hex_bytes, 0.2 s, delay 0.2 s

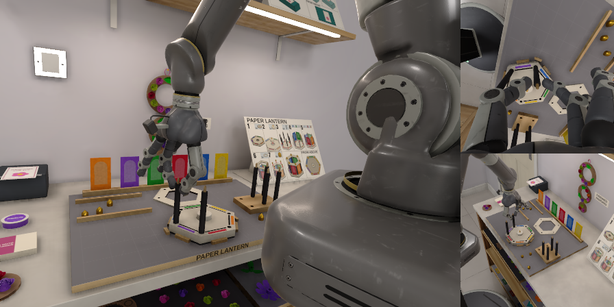R -101 212 593, -4 100 3, -77 -5 63, 19, tips 0 -23 175, 30 107 170, 0 20 177, -30 107 170. Base. Camera 351, 2 21 98, 100 -10 0

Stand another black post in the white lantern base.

7AC7FC6BF800800800D248008008008008287E38008008008008287E3800800800
